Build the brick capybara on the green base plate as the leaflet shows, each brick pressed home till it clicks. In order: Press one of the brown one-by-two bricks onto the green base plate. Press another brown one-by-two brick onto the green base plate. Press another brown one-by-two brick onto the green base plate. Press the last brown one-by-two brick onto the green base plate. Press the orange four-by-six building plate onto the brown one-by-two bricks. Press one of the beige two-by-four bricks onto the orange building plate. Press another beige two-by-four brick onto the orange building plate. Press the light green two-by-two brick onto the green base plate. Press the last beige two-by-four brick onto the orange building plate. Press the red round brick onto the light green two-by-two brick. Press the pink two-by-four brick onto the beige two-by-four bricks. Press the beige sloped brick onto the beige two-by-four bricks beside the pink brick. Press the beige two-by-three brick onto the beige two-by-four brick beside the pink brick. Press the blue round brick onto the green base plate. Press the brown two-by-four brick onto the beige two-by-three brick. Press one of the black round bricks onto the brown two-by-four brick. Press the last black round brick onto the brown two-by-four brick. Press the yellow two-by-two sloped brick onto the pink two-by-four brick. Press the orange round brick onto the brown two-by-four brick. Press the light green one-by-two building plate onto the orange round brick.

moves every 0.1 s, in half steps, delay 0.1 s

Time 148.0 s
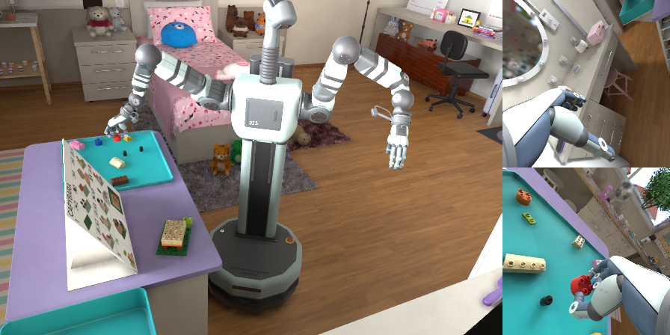C532 R368706620500600500401500486016t514519591i514558592m505536554r492534549e415606595 L629661531500600500514500599081t513510603i518411604m503410605r489410602e583582569

R534500375500490500500
R543500380500490500500
R551500383499490498500
R558500384499488498500r500501499
R567500389500488500500
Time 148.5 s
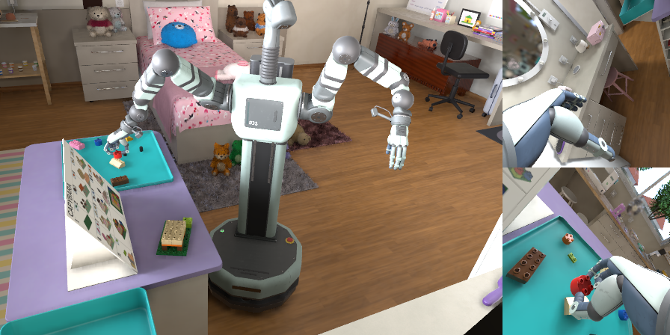C532 R379706585500600500403500477016t514519591i515558592m505537553r492535548e434603572 L629661531500600500514500599081t513510603i518411604m503410605r489410602e583582569

R574500394500490500500
R579500400500490500500
R585498404498490501500
R589500409497490499500
R595502415499490498500e594490506
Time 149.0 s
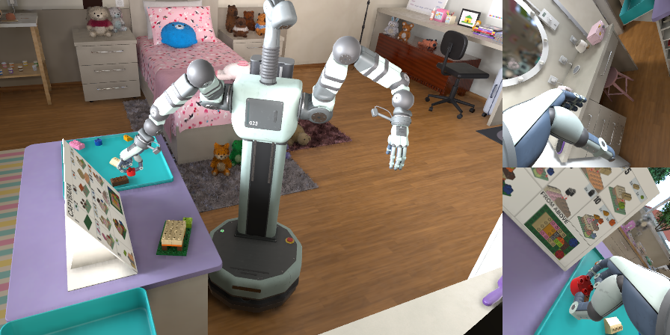C532 R401706556500600500406500467016t514519591i515558592m505537553r492536547e465605558 L629661531500600500514500599081t513510603i518411604m503410605r489410602e583582569

R598500418500490500500e564470527
R599498420500488500500e543468530
R600500421500488500500e525474526
R601502419500490500500e511480519
R601502419499490498500e498488510
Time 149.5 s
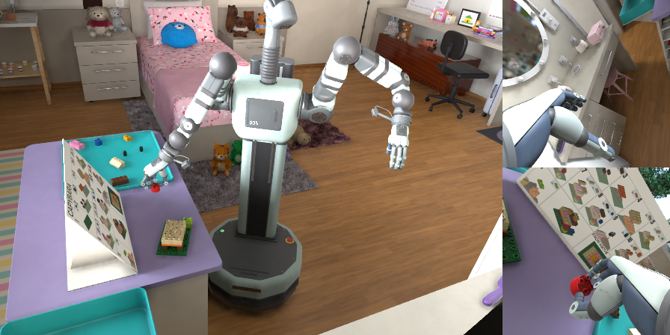C532 R428706533499600500410499457016t514519591i515558592m505537553r492536547e483600563 L629661531500600500514500599081t513510603i518411604m503410605r489410602e583582569

R596502423499490498500e488498499
R589502431499492498500e486508489
R576506442500494500500e485518483
R562508453500496500500e483524479
R543510469e491522480
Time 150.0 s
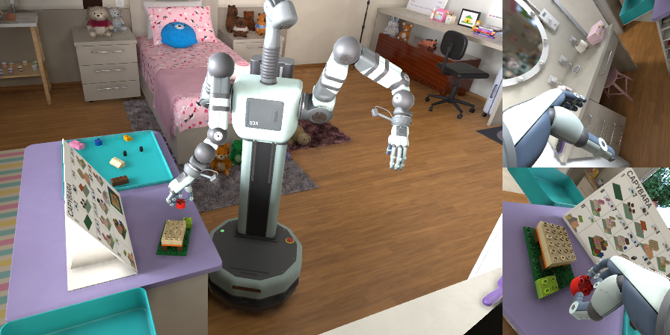C532 R453707513500600500413500451016t514519591i515558592m505537553r492536547e481600562 L629661531500600500514500599081t513510603i518411604m503410605r489410602e583582569

R523512483e499518483
R510510493
hold
hold
R497500504
hold
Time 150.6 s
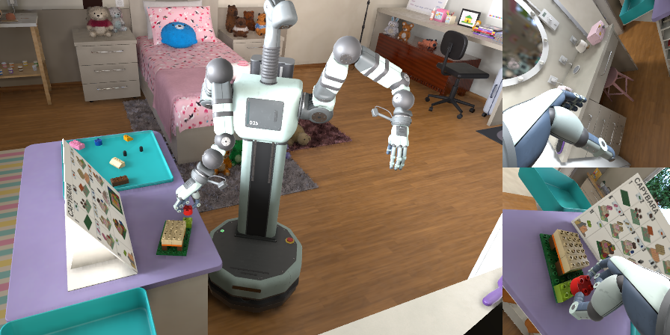C532 R458709509500600500413500451016t514519591i515558592m505537553r492536547e480604559 L629661531500600500514500599081t513510603i518411604m503410605r489410602e583582569

hold
hold
R495500503
hold
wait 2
R499510503500502500500
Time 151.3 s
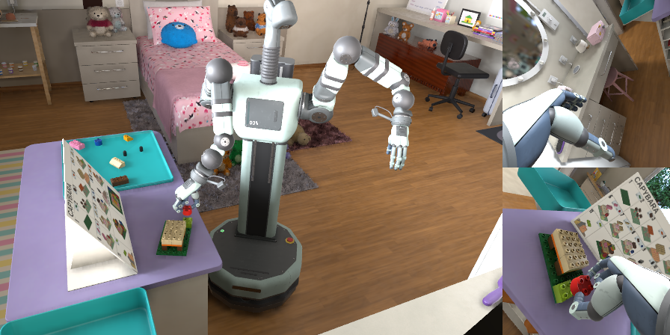C532 R457709509500600500413500451016t514519591i515558592m505537553r492536547e480604559 L629661531500600500514500599081t513510603i518411604m503410605r489410602e583582569

R498522501499504498500
R497528499499504498500
R498528501500504500500
R499520503
R499510503
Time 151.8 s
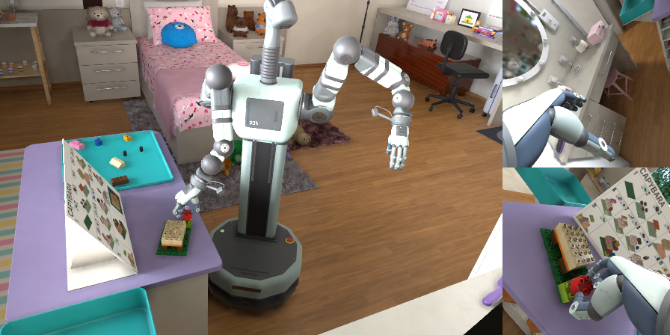C532 R457715509500600500411500454016t514519591i515558592m505537553r492536547e480608556 L629661531500600500514500599081t513510603i518411604m503410605r489410602e583582569

R499504503
R499502503
hold
hold
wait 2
R501502502
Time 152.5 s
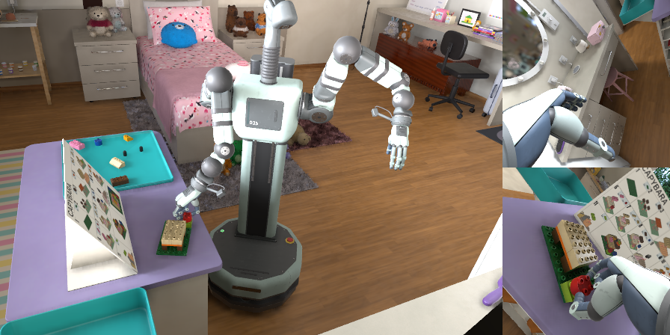C532 R457717509500600500411500454016t514519591i515558592m505537553r492536547e480610555 L629661531500600500514500599081t513510603i518411604m503410605r489410602e583582569

hold
hold
R499500503t502509497i501490496
R499498503t502511496i501487495
Rt502512495i502487494
R499498503500502500500t502513495i502486494
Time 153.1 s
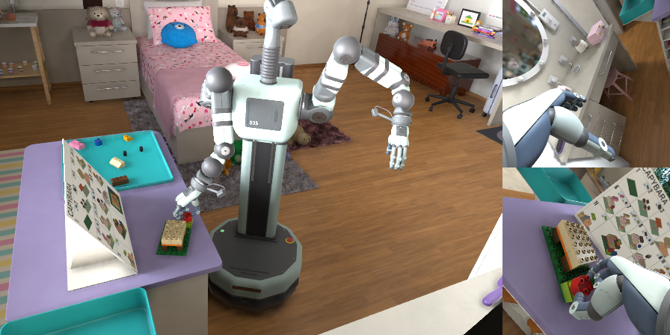C532 R457717509500600500411500454016t514519591i514558592m505537553r492536547e480610555 L629661531500600500514500599081t513510603i518411604m503410605r489410602e583582569

R496502502
R498506501
R499510503
R499516503e487514491
R499518503e481518489
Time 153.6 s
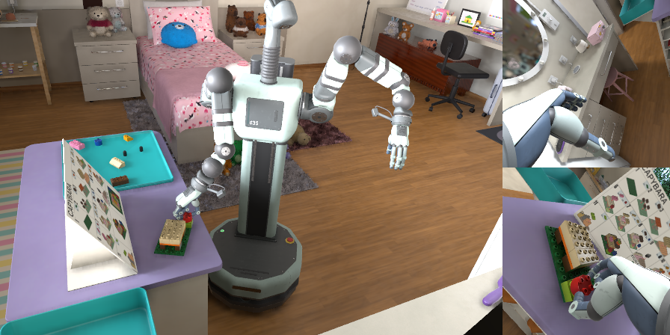C532 R457717509500600500411500455016t515519590i514558591m505537553r492536547e480610555 L629661531500600500514500599081t513510603i518411604m503411605r489410602e583582569

R498520501e486518489
R499518503
R499518503
hold
hold
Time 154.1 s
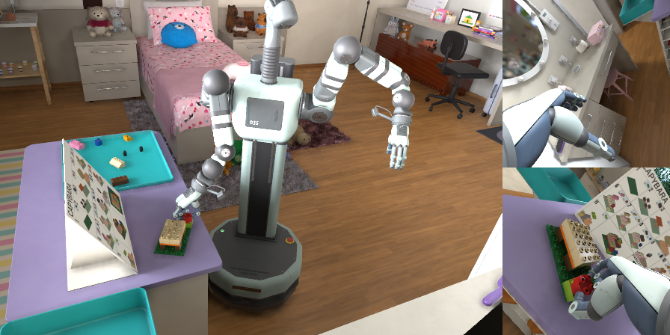C532 R457719509499600500411499454016t515519590i514558591m505537553r492536547e477612554 L629661531500600500514500599081t513510603i518411604m503410605r489410602e583582569

R499516503
hold
R499514503t500510498i502489497
R499510503t500503499i501496499
R499504503t500499500i500500501
R499502503i500501500
R497498504t500498500
R497494504i500501500
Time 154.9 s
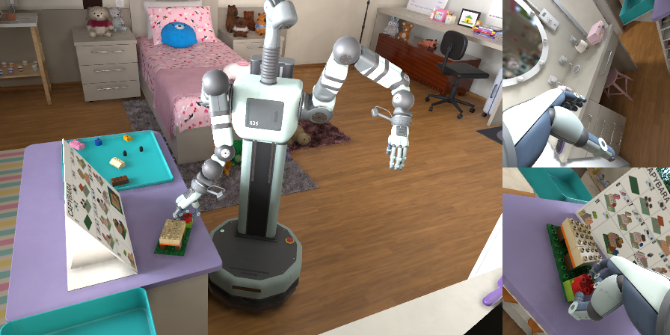C532 R457719509500600500411500454017t515518590i514560591m505537553r492536547e477612554 L629661531500600500514500599081t513510603i518411604m503410605r489410602e583582569

R499490503t499497500i499503500
R499482503t499495500i499504500
R497472504t499497500
R485458511i500502500m500499504r500499504
R472448524m500500505r500498505
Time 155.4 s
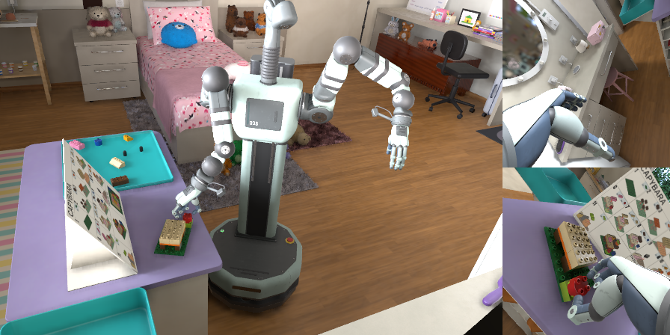C532 R457715509500600500411500454024t514514590i513564591m505537553r492536547e477608556 L629661531500600500514500599081t513510603i518411604m503410605r489410602e583582569

R445456548500502500500i500501500m500500506r500498505
R421472571m500500505r500499504
R408486581500504500500m500500504r500500503
R404496583
R404500583500504500500r500500501
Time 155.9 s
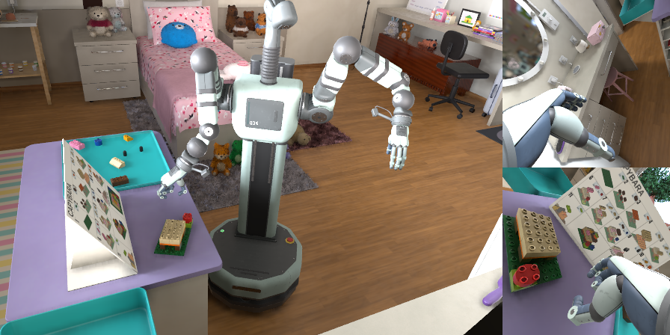C532 R441706524500600500410500456025t514514590i513565591m505537561r492534554e465597565 L629661531500600500514500599081t513510603i518411604m503410605r489410602e583582569

R405498585501506502500r500500501
R403498586499506503500
R405498585498506501500
R403498586500506500500
R403498586501504502500
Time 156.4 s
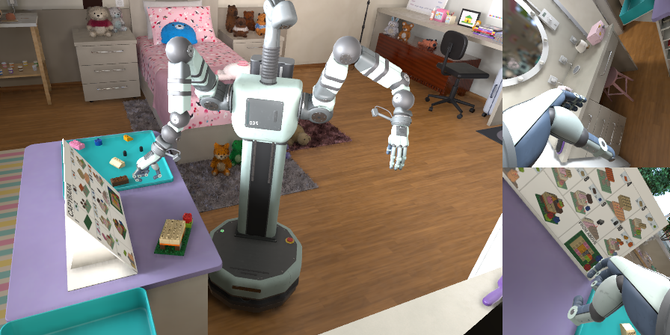C532 R414706547500600500408499460025t514514590i513565591m505537562r492534555e443593578 L629661531500600500514500599081t513510603i518411604m503410605r489410602e583582569

R404498588501504502500
R406498587501506502500e452500576
R408500586500506500500e483498539
R408498586500506500500e495500509
R405496585499506503500e491510491
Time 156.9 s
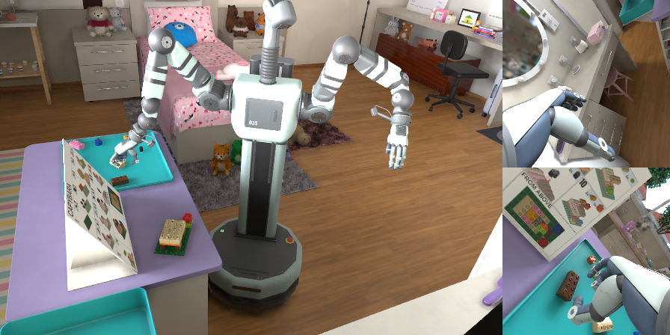C532 R388706571500600500406500465025t514514590i513565591m505537562r492534555e427592598 L628661531500600500514500599081t513510603i518411604m503410605r489410602e583582569

R405498585499504503500e482524480
R405498585499504503500e470534483
R405498585498506501500e461540497
R406498587498506501500e454542515
R406496587501504502500
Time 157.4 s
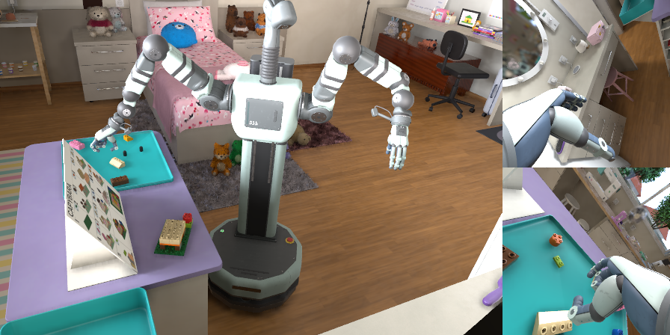C532 R362706594498600499405498469025t514514590i513565591m505537562r492534555e421599596 L629661531500600500514500599081t513510603i518411604m503410605r489410602e583582569

R407496584498506501500e451544541
R407498584498506501500e451556537
R407500584499506503500e453560545
R408502581e454570548
R416508575499504503500e460576555
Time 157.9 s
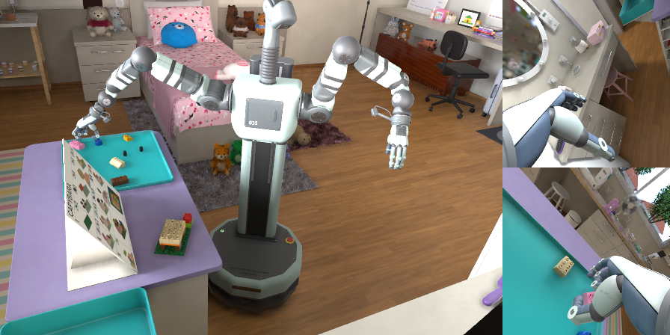C532 R336706618498600499403498474025t514514590i513565591m505537562r492534555e407613607 L628661531500600500514500599081t513510603i518411604m503410605r489410602e583582569

R428516567
R447526547
R465534530e483564535
R483528515e491546513
R495518504e496522506
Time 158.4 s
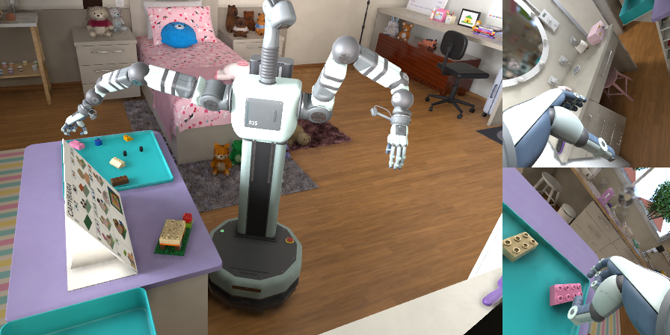C532 R318713634498600499403498475025t513514590i513565591m505537562r492534555e399633621 L628661531500600500514500599081t513510603i518411604m503410605r489410602e583582569

R503508501
R503500501
hold
hold
hold
hold
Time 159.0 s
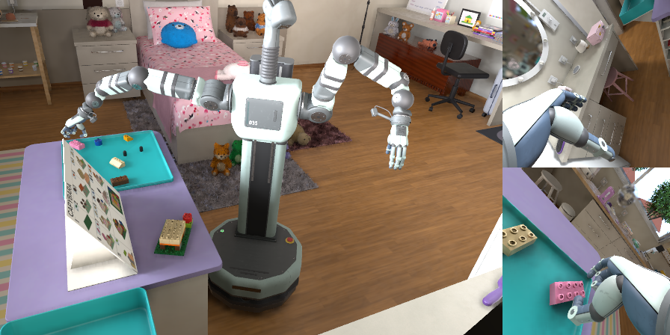C532 R318716634497600499403497476025t513514590i513565591m505537562r492534555e398636622 L628661531500600500514500599081t513510603i518411604m503410605r489410602e583582569

R503496501
R504496500
hold
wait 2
R503504501t500502500i500497500
R504512503500502500500t500500501i500498500
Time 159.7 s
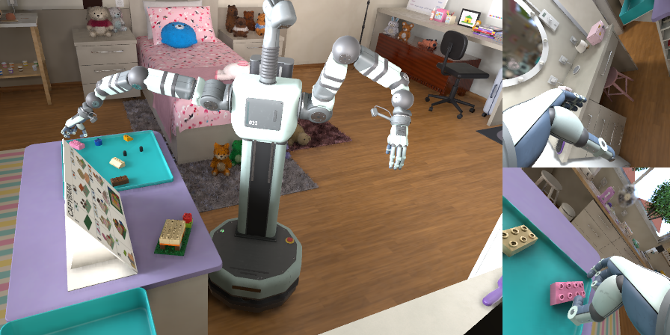C532 R318716634497600499403497476025t513514590i513565591m505537562r492534555e398635622 L628661531500600500514500599081t513510603i518411604m503410605r489410602e583582569

R504522503t500504500i501494499m500500499r500500499
R504526503t500501500i500499500m500500501r500500501
R502520504t500502500i500498500m500500501r499500500
R502512504i499502501r500500501
R503504501
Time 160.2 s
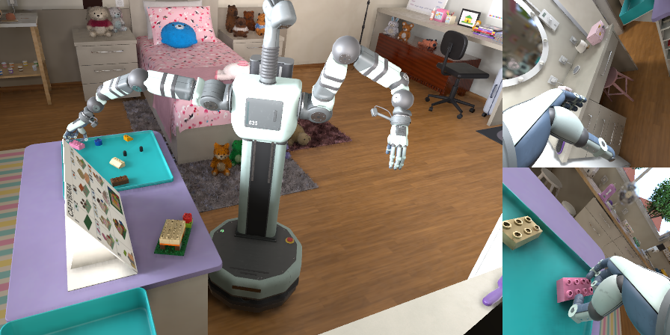C532 R318721634497600499403497476020t513516590i514561591m505537562r492534556e398638623 L628661531500600500514500599081t513510603i518411604m503410605r489410602e583582569

R503500501
Rt500499500
hold
Rt500502500i500498500
Rt501505500i501495500
Ri501495500
Ri501495500
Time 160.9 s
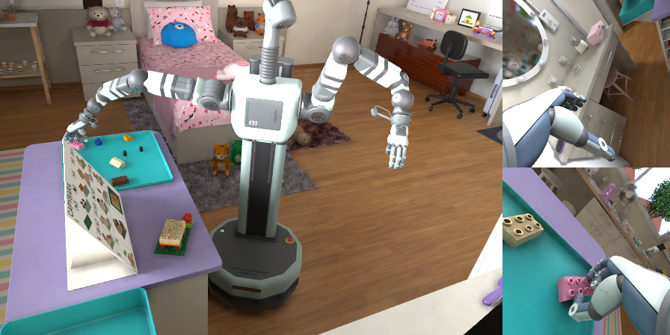C532 R318722634497600499403497476018t514518590i514560592m505537563r492534556e398639623 L628661531500600500514500599081t513510603i518411604m503410605r489410602e583582569

Rt500500499i500498499m500500499r500500499
Rt500502499i500496498m500500497r500500498
R503498501r500500497
R503486501t501505499i501495498m500500497
R503468501t500505499m500500497r500500498
R507442497r500500498
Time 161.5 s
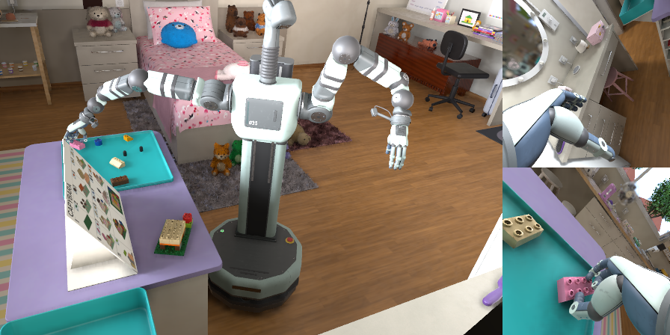C532 R318721634497600499403497476016t514519590i514558591m505537559r492534553e398638623 L628661531500600500514500599081t513510603i518411604m503410605r489410602e583582569

R517424490m500500497r500500498
R544428468500498500500t501503499i501496499r500500498
R573444448500494500500i500497499m500500498r500501498
R593468429500492500500m500500499
R603488422502492499500t500503499m500500501
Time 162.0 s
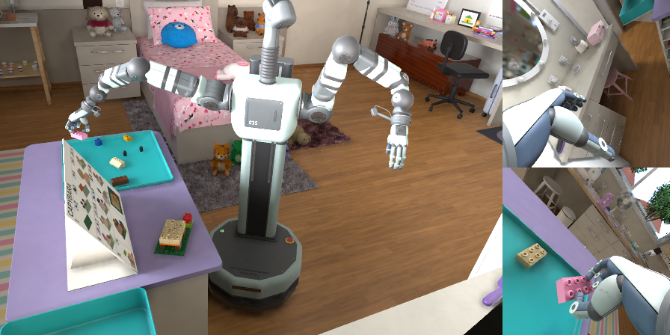C532 R327705627497600499403496474016t514519591i514558592m505537555r492534550e403621610 L628661531500600500514500599081t513510603i518411604m503410605r489410602e583582569

R605498419501490497500i501496499m500500501
R603500418499490498500t500504499
R602500416499490498500t500504498i501495498m500500499r500501499
R601500414499490498500t500505498m500500498
R597498412499490498500r500501498
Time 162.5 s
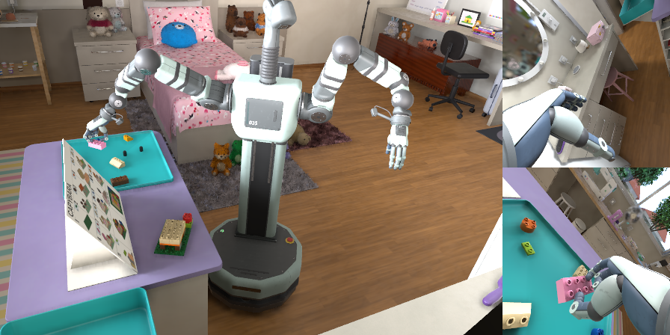C532 R355703604496600499406496466015t514520591i514558592m505537556r492535549e417608588 L628661531500600500514500599081t513510603i518411604m503410605r489410602e583582569

R596498408501490497500t500504499i500495499m500501499
R593500407501490497500
R591500408500490500500t501503499i501496499r500500501
R588498405500490500500t501502499i501497499m500500501
R585498404499490498500m500499502r500499502
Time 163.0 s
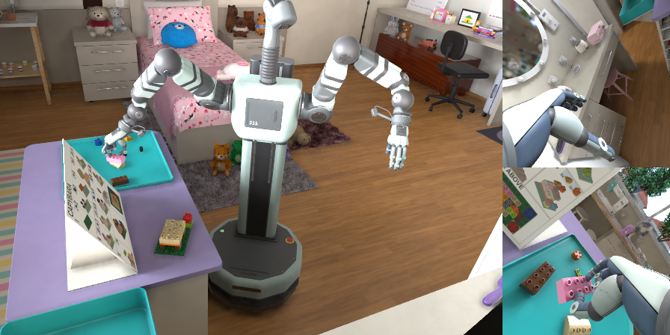C532 R381703577497600499410497457016t514520591i514558592m505538554r492536548e439602570 L629661531500600500514500599081t513510603i518411604m503410605r489410602e583582569

R586500402499490498500r500499502
R583500401500490500500m500499502
R581500400500490500500e619516476
R578500399499490498500e589498502
R577500397499490498500t500503499e556480520
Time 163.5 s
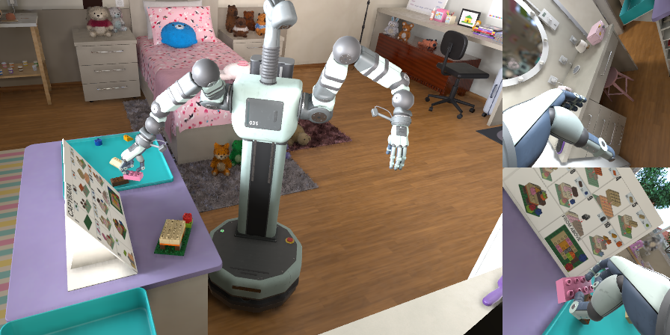C532 R404703549497600499414497448015t514520591i515558592m505536557r492535550e472605558 L629661531500600500514500599081t513510603i518411604m503410605r489410602e583582569

R575498398498490501500i500496498e532474525
R575498396498490501500m500501499r500500499e511478519
R576500395500490500500t500504498m500501498e494486510
R578500394500490500500e480494501
R577500397500490500500e476508491
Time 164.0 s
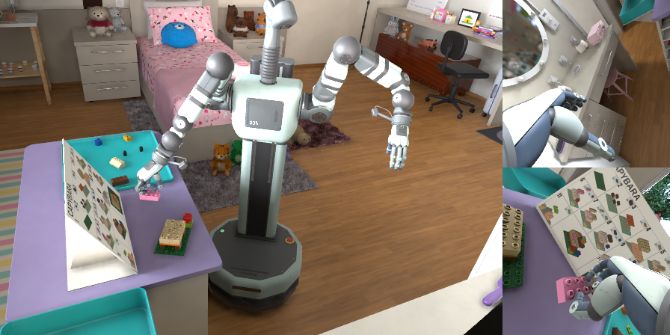C532 R425702520497600499420497441016t514520591i514558592m505537556r492535550e480600563 L629661531500600500514500599081t513510603i518411604m503410605r489410602e583582569

R572502404499492498500i501495498m500500499r500501499e482520482
R564504416499494498500t500504499i501494498e497530475
R553506430m500500498r500501498e510534475
R541510447i501495498e507534477
R525510468t501503499e496526482
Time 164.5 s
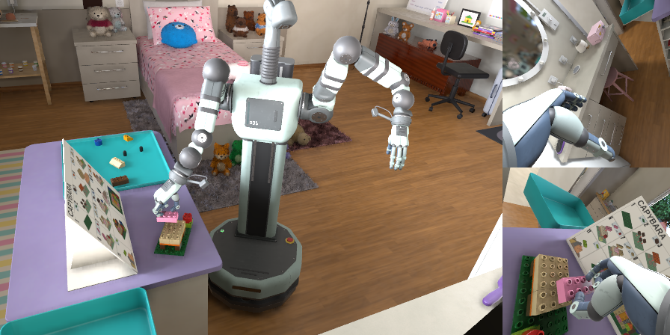C532 R444703494498600499423498436016t514520591i514558592m505537554r492536548e478605558 L629661531500600500514500599081t513510603i518411604m503410605r489410602e583582569

R511510486t501502499i501497499m500500501r500499501e492518488
R503508496i500497499m500500503r500499502e494512492
Rt500502499r500499503
hold
hold
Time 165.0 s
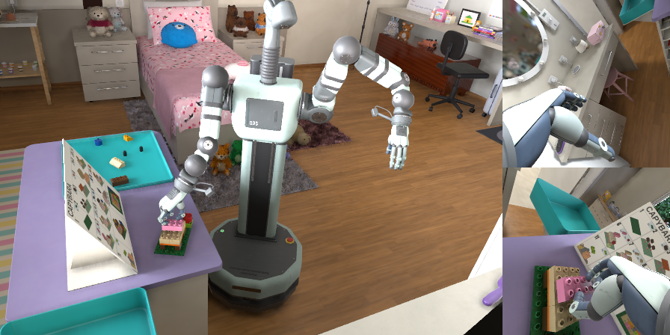C532 R448705489498600499423498436016t514520591i514558592m505537555r492535549e477608556 L629661531500600500514500599081t513510603i518411604m503410605r489410602e583582569

hold
hold
R495498503
hold
Rm500499501
R497500504
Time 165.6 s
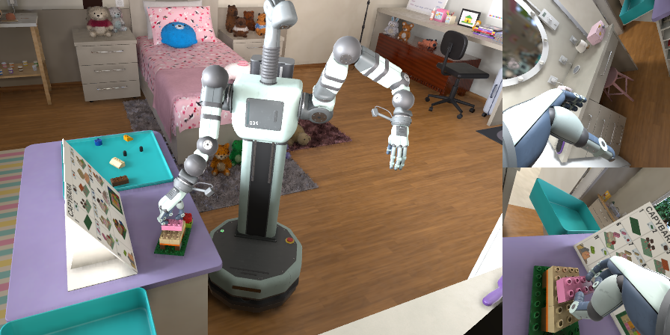C532 R447705489498600499423498436015t514520591i514558592m505537556r492535550e477608556 L629661531500600500514500599081t513510603i518411604m503410605r489410602e583582569

hold
hold
R498504505498506501500
R499508507496510502500
R501508506
R500508504500502500500
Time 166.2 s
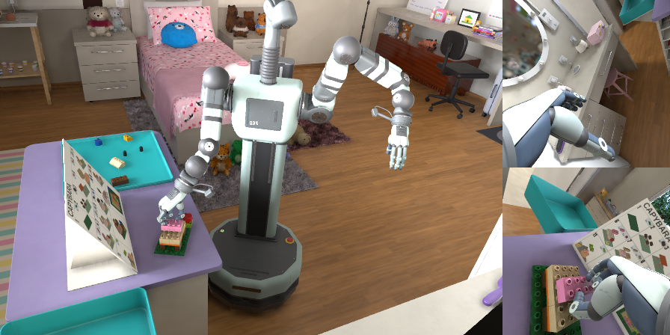C532 R447707490497600497421496439015t514520591i514558592m506536557r492535550e478609555 L629661531500600500514500599081t513510603i518411604m503410605r489410602e583582569

hold
R497502504
hold
hold
R498504501i501496499
R498508501t500503499
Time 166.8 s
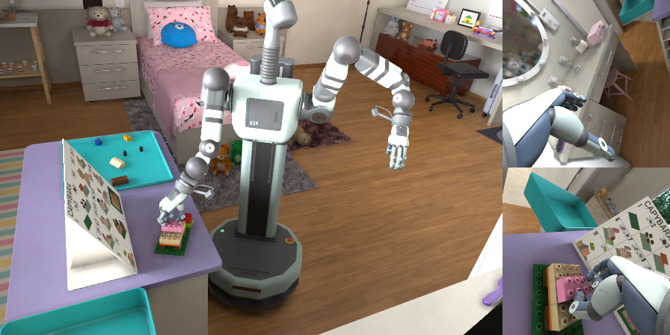C532 R447708490497600497420496440015t514520591i514558592m506536557r492535550e478610555 L629661531500600500514500599081t513510603i518411604m503410605r489410602e583582569

R498514501i501495498m500501499r500500499
R496522502502500499500t500504499m500501498
R498526501i501494498r500501498
R498528501m500500498
R499528503m500500498r500501498
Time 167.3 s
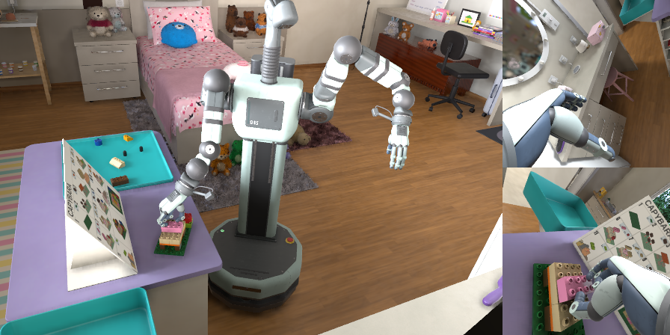C532 R447709490496600497420495440016t514520589i514559591m506537555r492536549e477612554 L629661532500600500514500599081t513510603i518411604m503410605r489410602e583582569

hold
R498528501
hold
hold
R499528503502500499500
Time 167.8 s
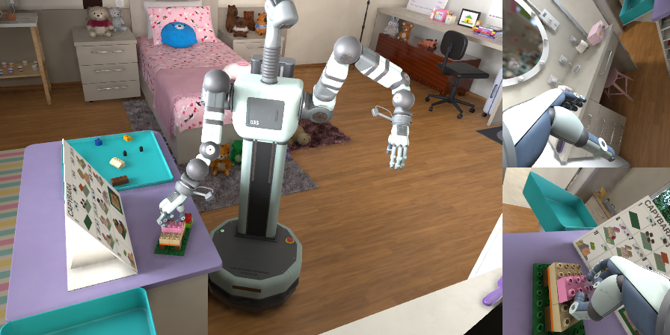C532 R447709490496600497420495440016t514519590i514559590m506537553r492536547e477612553 L629661532500600500514500599081t513510603i518411604m503410605r489410602e583582569

R499530503501500502500
R498530501501498502500
R498530501
R498530501502500499500
hold
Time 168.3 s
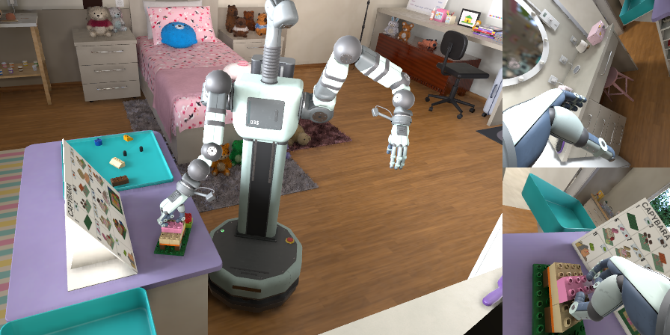C532 R447709490494600495420492440016t514519589i514559590m506537553r492536547e479613553 L629661532500600499514501599081t513510603i518411604m503410605r489410602e583582569

hold
R498518501t500504500i500495500
R496508502t500501500i500498500
R496502502t500499500i500501500
R497498504
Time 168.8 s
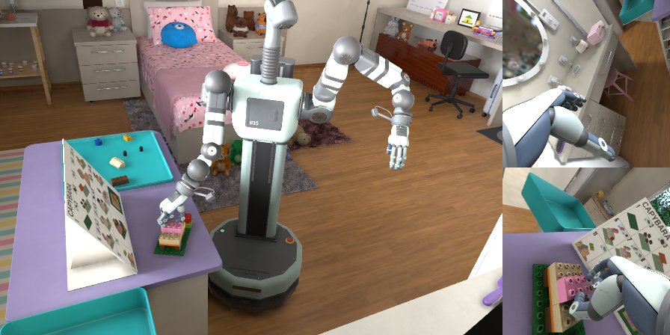C532 R447709489494600495420492440016t514519590i514559591m506537553r492536547e479612554 L629661531500600500514500599081t513510603i518411604m503410605r489410602e583582569

R500496504t500498500
R500490504i500502500
R500480504t499496500i499504500m500499503r500499502
R496474506t499493501i499508501m500500505r500498505
R484470523500502500500t499491503i499510503m500500505r500498506
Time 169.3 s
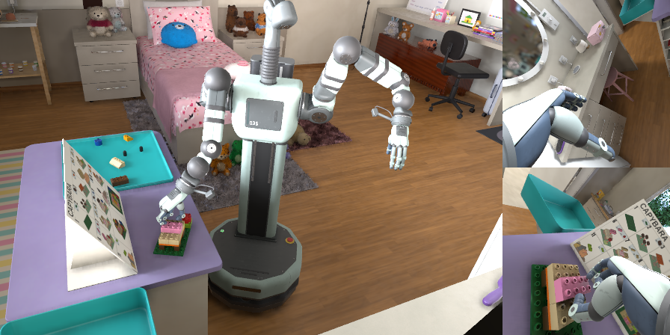C532 R447706490494600496420493440021t513516590i514562591m506537555r492535548e479610555 L629661531500600500514500599081t513510603i518411604m503411605r489410602e583582569

R467472547500508500500t500489507i499511507m500500505
R448482573500518500500t500489511i500511510m500500504r500500503
R436492593501526497500t500491510i500507509r500500502
R429498602501532497500i500505505m500500502
R426502606502538499500r500500501
